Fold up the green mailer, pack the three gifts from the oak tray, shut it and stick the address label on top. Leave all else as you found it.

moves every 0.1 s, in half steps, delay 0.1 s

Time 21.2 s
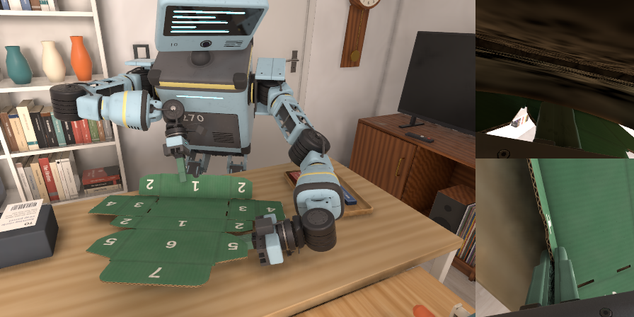C525 R462613444520582447498446416003e375559468 L494616378403526501499500400000e555588453

hold
R500502500500500500537
R500498504500500500540
R500466523500502500540
R500434539502506499540
R500440523504520495526
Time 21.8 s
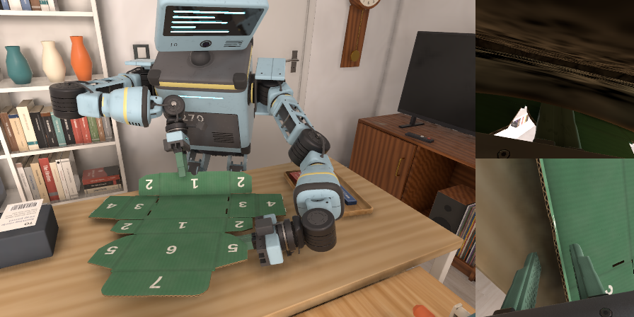C525 R462608448519582447497446416041e375558468 L494616378403526501499501400000e555588453

R502462499508534490500
R502474487510538489500
R501474483510542489500e524484493
R504468467514556485500
R506466455516570479510
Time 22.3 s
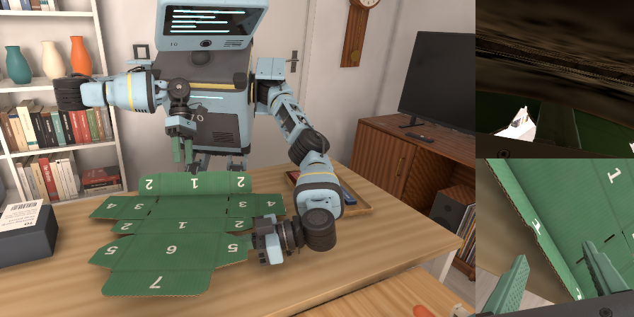C525 R463598447509586449463455418059e380552467 L494616378403526501499500400000e555588453

R504480451513574474500
R504494451505574469500
R502508452494572462500e507526496
R500522453486570460500e499532498
R498536453482572457500e502546499
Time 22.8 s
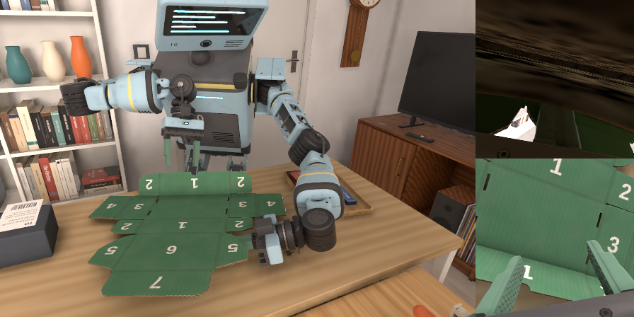C525 R464596433501587450409480463069e386555464 L494616378403526501499501400000e555588453

R499542454481566460500e504552500
R500528472488540477500
R499508491
R500500500499502498500
hold
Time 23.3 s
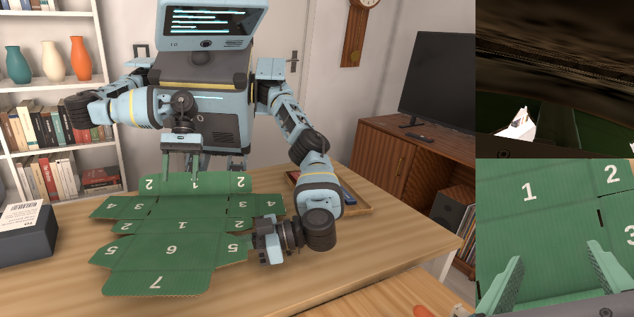C525 R463602425499581441400500502069e387565464 L495616378403526501499500400000e555588453

hold
R500528493
R499556487
R498564485
R500558484e498526504
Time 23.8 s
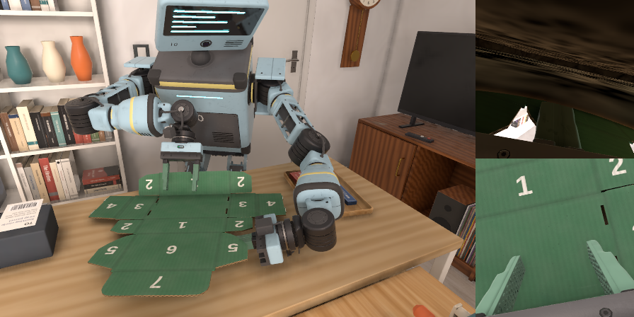C525 R463610424499581442400500502069e387568465 L494616378403526501499501400000e555588453

R500550488
R500542493
R500530496
R500522500
R500526500
